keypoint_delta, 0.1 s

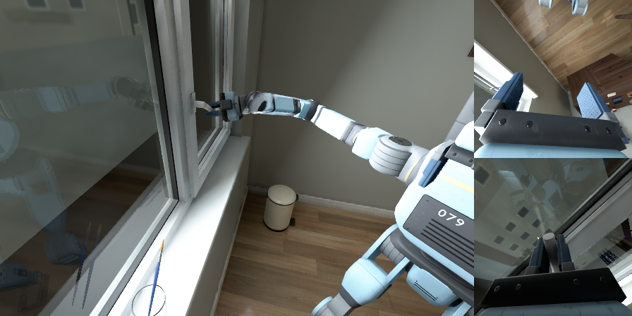R -88 312 780, -97 24 7, 16 82 -54, 17. L 349 210 239, 0 100 0, 54 0 -84, 94. Camera 702, 3 55 83, 100 -5 0

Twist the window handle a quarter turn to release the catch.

R503476506503512498498488522 L503499500500501501500500501
